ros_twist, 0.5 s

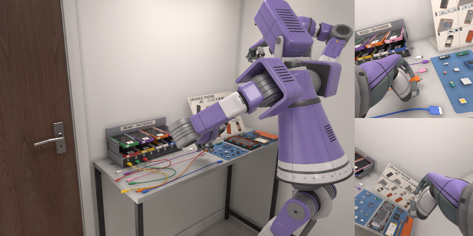R 400 -274 1332, 0 0 -100, 100 0 0, 11, tips 17 28 106, 17 66 108, 6 43 74, -10 40 66. L 396 88 897, 5 -34 -94, -98 -20 2, 4, tips 18 -33 106, 19 -60 108, 6 -44 63, -10 -42 56. Base. Camera -479 1000 1428, 74 -61 -27, -63 -77 1

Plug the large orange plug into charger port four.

right_twist: {linear: {x: 0.000, y: 0.000, z: 0.000}, angular: {x: 0.00, y: 0.00, z: 0.00}}
right_gripper: {position: 0.012}
right_thumb: {thumb_x: 0.000, thumb_y: 0.000, thumb_z: 0.000}
right_index: {index_x: 0.000, index_y: 0.000, index_z: 0.000}
right_middle: {middle_x: 0.000, middle_y: 0.000, middle_z: 0.000}
right_ring: {ring_x: 0.000, ring_y: 0.000, ring_z: 0.000}
left_twist: {linear: {x: 0.091, y: 0.075, z: 0.094}, angular: {x: 0.01, y: 0.00, z: 0.69}}
left_gripper: {position: 0.000}
left_thumb: {thumb_x: 0.000, thumb_y: 0.000, thumb_z: 0.000}
left_index: {index_x: 0.000, index_y: 0.000, index_z: 0.000}
left_middle: {middle_x: 0.000, middle_y: 0.000, middle_z: 0.000}
left_ring: {ring_x: 0.000, ring_y: 0.000, ring_z: 0.000}
cmd_vel: {linear: {x: 0.000, y: 0.000}, angular: {z: 0.000}}
